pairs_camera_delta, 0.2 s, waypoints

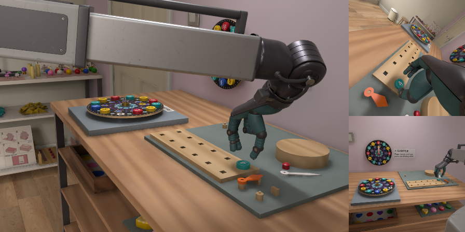R 154 74 795, -2 96 27, -57 -24 79, 39, tips 15 21 122, 23 74 123, 6 74 123, -9 32 78, -18 32 70. Base. Camera 350, 2 -96 -27

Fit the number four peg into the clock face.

position x=+1 y=+7 z=+2 rotation rx=+0.0 ry=+0.5 rz=+0.1 grip=+1 thumb thumb_x=+0 thumb_y=+0 thumb_z=+0 index index_x=+0 index_y=+0 index_z=+0 middle middle_x=+1 middle_y=+0 middle_z=+0 ring ring_x=+0 ring_y=+0 ring_z=+0 little little_x=+1 little_y=+1 little_z=+1 | base forward=+0 left=+0 turn_left=+0.0
